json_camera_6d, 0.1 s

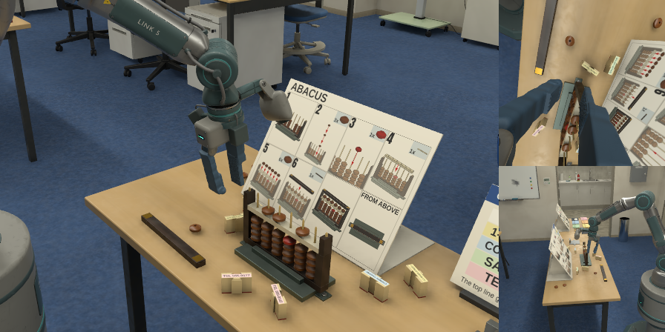R -29 26 1189, 11 84 53, 76 -42 50, 34. Base. Camera 709, 1 -89 -45
{"arm": {"position": [-0.029, 0.026, 1.189], "rotation": [-0.639, -0.349, 0.685, 0.761, -0.419, 0.496], "gripper": 0.034}, "base": [0.000, 0.000, 0.000]}

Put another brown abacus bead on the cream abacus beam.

{"arm": {"position": [-0.063, 0.047, 1.226], "rotation": [-0.640, -0.354, 0.682, 0.761, -0.416, 0.498], "gripper": 0.034}, "base": [0.000, 0.000, 0.000]}
